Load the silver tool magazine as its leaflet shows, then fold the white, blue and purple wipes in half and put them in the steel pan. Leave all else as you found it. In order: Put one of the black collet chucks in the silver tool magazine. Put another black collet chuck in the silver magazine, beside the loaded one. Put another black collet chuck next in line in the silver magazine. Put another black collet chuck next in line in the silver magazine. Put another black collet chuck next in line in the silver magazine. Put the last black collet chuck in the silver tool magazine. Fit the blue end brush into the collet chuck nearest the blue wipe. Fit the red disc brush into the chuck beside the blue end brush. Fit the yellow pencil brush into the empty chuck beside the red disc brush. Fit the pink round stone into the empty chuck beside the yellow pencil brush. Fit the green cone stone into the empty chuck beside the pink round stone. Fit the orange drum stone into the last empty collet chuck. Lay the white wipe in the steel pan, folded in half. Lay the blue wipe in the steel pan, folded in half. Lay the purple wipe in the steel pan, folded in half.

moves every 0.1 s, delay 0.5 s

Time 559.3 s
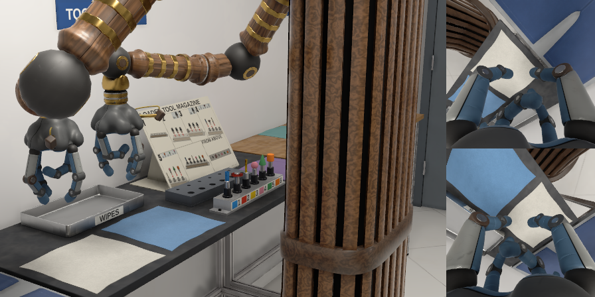C514 R433607632500600500445500416000t500461679i534500679m500474613r466500679e515543696 L405607589500600500446500416000t500540679i535500679m500526613r465500679e436531490

R502499501
L502499501
hold
R502500501
hold
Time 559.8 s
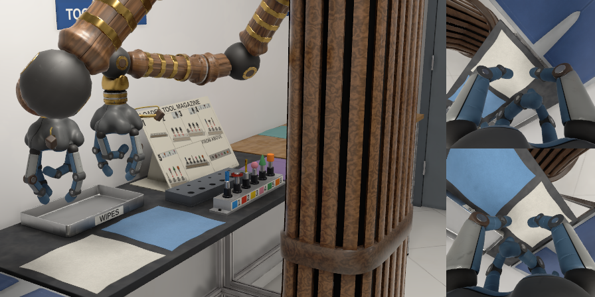C514 R433607632500600500446500416000t500461679i534500679m500474613r466500679e515543696 L405607589500600500446500416000t500540679i535500679m500526613r465500679e436531490

hold
R502500500 L501500500
R502505501e497504500 L501505500e499506501
R501512501e497512500 L502512501e499513501
R501518500e498518499 L502518501e499519501
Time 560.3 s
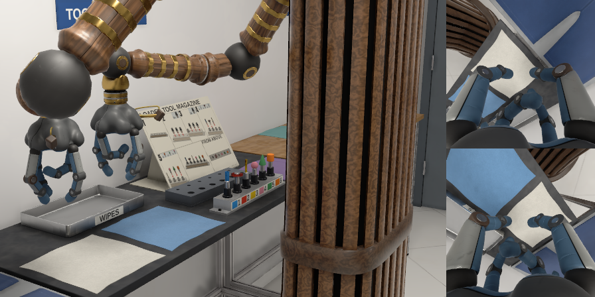C514 R433607632500600500446500416000t500461679i534500679m500474613r466500679e515543697 L405607589500600500446500416000t500540679i535500679m500526613r465500679e436531490

R501522500e499520499 L501522500e500521501
R502524500e499521499 L501524500e500521501
R502523500e499521499 L502522500e500521501
R502521501e498520499 L502520500500501501500e500521501
R501519501e498519500 L502519501e499521501
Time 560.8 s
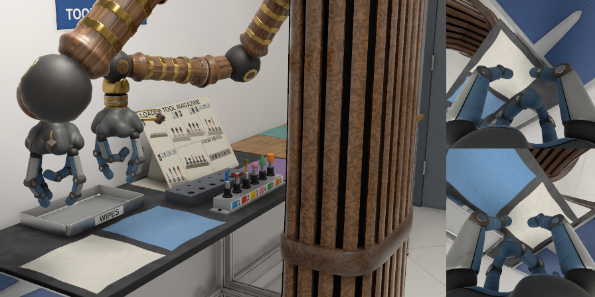C514 R433611632500600500446500416000t500461679i534500679m500474613r466500679e515548697 L405611589500600500446500416000t500540679i535500679m500526613r465500679e436535490

R501519501e498520500 L501519501e499520501
R502519500e498520499 L501519500e499520501
R502519500e498520499 L501519500e499520501
R501519500e498519500 L502518500e499520501
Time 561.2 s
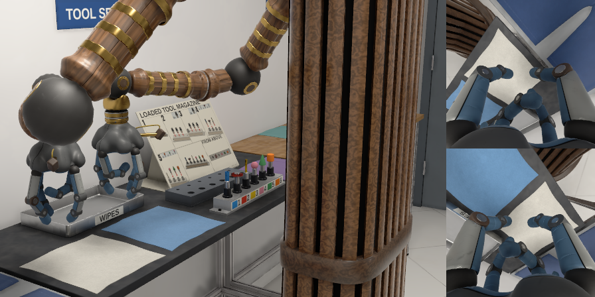C514 R433622632500600500446500416000t500461679i534500679m500474613r466500679e516557696 L405622589500600500446500416000t500540679i535500679m500526613r465500679e437545490

R501519501e498519500 L502519500e499520501
R502519501e498519500 L501520500e499520501
R502518500e498519499 L501518501e499520502
R501517500e498519499 L501516501e499520501
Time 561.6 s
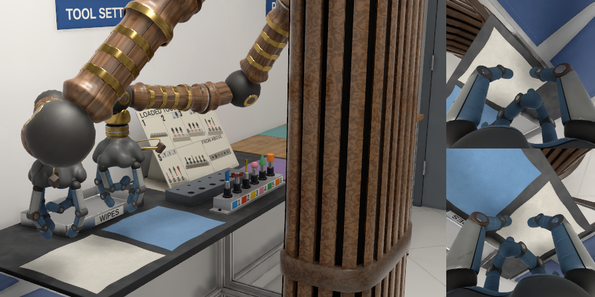C514 R434631632500600500446500416000t500461679i534500679m500474613r466500679e516566696 L405631589500600500445500416000t500540679i535500679m500526613r465500679e437554490

R501514500e497518500 L502513500e498519501
R501508500e497512501 L502508500e498513500
L501502500
hold
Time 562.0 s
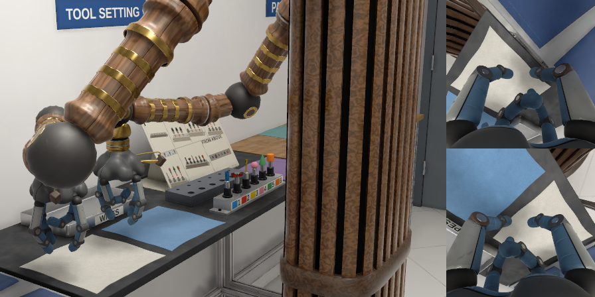C514 R434639632500600500446500416000t500461679i534500679m500474613r466500679e516573697 L405638589500600500445500416000t500540679i535500679m500526613r465500679e437560490

hold
R502500501
hold
R502501500 L501501500
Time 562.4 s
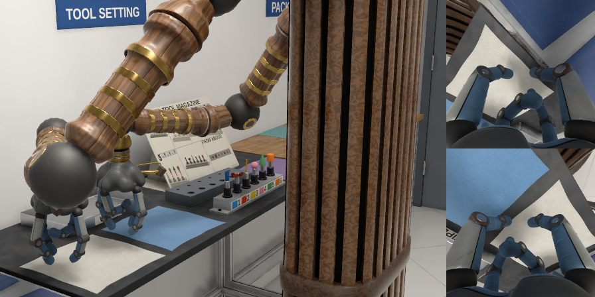C514 R433645632500600500446500416000t500461679i534500679m500474613r466500679e515580697 L405644589500600500445500416000t500540679i535500679m500526613r465500679e437568490

R502504499 L501504500
R501507500 L502507499
R501511500 L502511499
R502513499 L501513499500499500500
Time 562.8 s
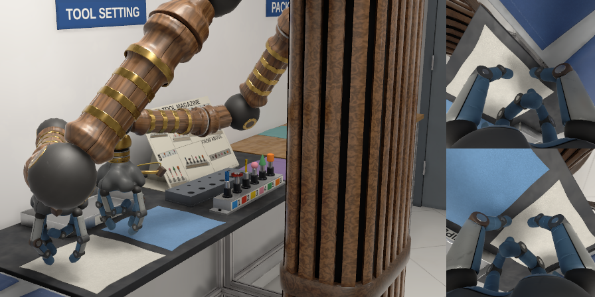C514 R433645632500600500446500416000t500461679i534500679m500474613r466500679e515580697 L405644589500600500445500416000t500540679i535500679m500526613r465500679e436568490

R502513499501500500500 L501513499
R501511499 L501511498
R501509500 L501509498501500500500
R502506500 L501506499
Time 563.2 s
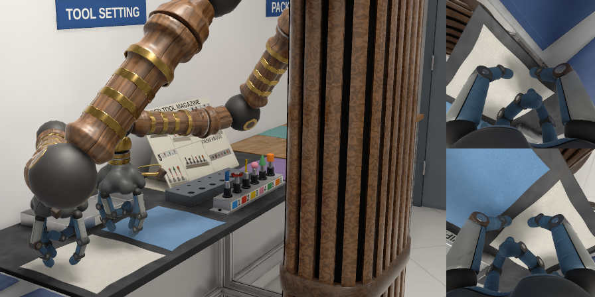C514 R434646632500600500446500416000t500461679i534500679m500474613r466500679e516581696 L405646589500600500445500416000t500540679i535500679m500526613r465500679e437568490

hold
hold
hold
R501500500 L501500501
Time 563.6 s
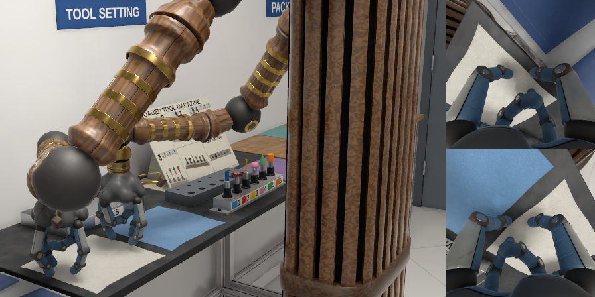C514 R433653631500600500446501416000t500461679i534500679m500474613r466500679e516582695 L405653588500600500446500416000t500540679i535500679m500526613r465500679e439569490

R501501500
R501502500 L502501500
R501502501
R502502501 L501501500
R501503501
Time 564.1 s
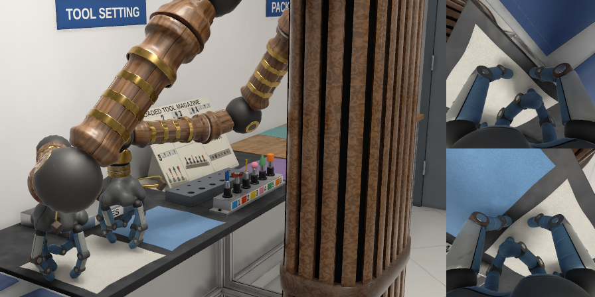C514 R434654631500600500446500416000t500461679i534500679m500474613r466500679e516582694 L405654588500600501446501416000t500540679i535500679m500526613r465500679e439570490

L501502500
R501502501
L501502500i499500500
Lt500499500
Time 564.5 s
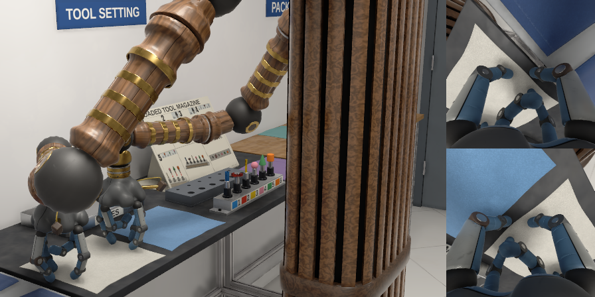C514 R434655631500600500446500416000t500461679i534500679m500474613r466500679e517582694 L405654588500600501446501416000t500540679i535500679m500526613r465500679e439570490

Lt500498499i498500500
Lt500497499i497500500
Lt500498499
Lt500501501i496500500
Lt500502501
Ri494500501r506500501 Lt500502501
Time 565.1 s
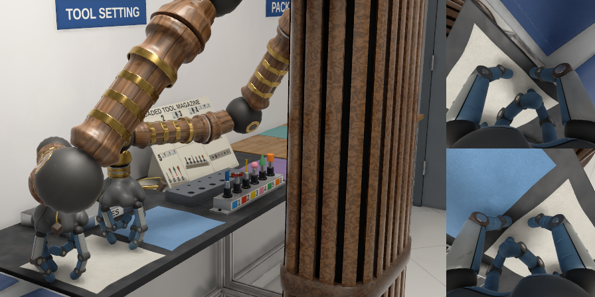C514 R434655631500600500446500416000t500461679i534500679m500474613r466500679e517582694 L405655588500600501446501416000t500537678i535500679m500526613r465500679e439570490

Li497501499
Lt500501500i497501498
Ri494500500r506500500
Ri493500499r507500499 Li499500499
Ri492500499r508500499 Li502500500
Ri491500498r509500498 Lt500499500i502500501
Ri491500498 Lt500499499
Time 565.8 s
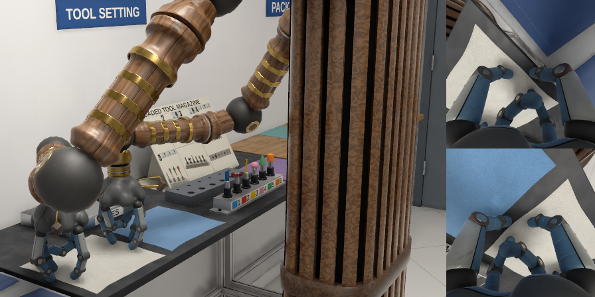C514 R434654631500600500446500416000t500461679i534500681m500474613r467500681e516582694 L405655588500600501446501416000t500539679i534500679m500526613r465500679e439570490

Ri491500498 Lt500498499
Lt500498499
Lt500501501i502499501
Lt500502501i503499501
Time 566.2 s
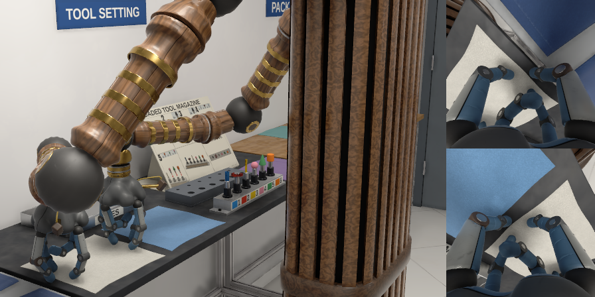C514 R434654631501600500446500416000t500461679i532500681m500474613r472500680e516582694 L405655588500600501446500416000t500539678i533500678m500526613r465500678e439570490

Lt500502501i504498502
Li493499501r507500501
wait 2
R499504502 Lr508500500
Lr508500499
Lr509500499
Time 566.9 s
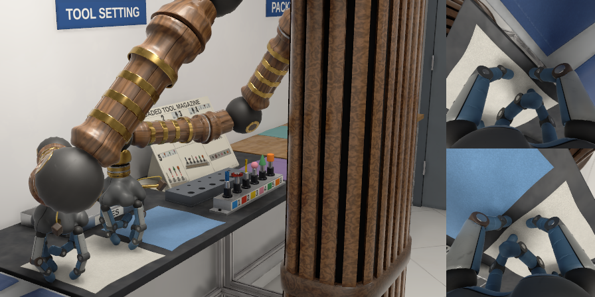C514 R434654631502600499446500416000t500461679i530500681m500474613r477500679e516582694 L405655588500600501446501416000t500539678i534500678m500526613r465500678e439570490

Lr509500498
hold
hold
hold
